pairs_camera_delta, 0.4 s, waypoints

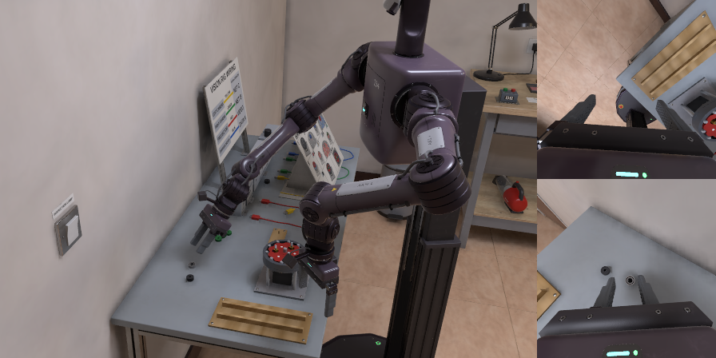R -217 205 1711, -57 82 10, -47 -42 78, 40. L 116 291 1373, -3 88 48, -47 -43 77, 109. Base. Camera 1069, 3 -88 -47

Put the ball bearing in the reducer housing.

R: position x=-22 y=+56 z=+26 rotation rx=+0.1 ry=+0.9 rz=+0.7 | L: position x=+0 y=+0 z=+0 | base forward=+0 left=+0 turn_left=+0.0
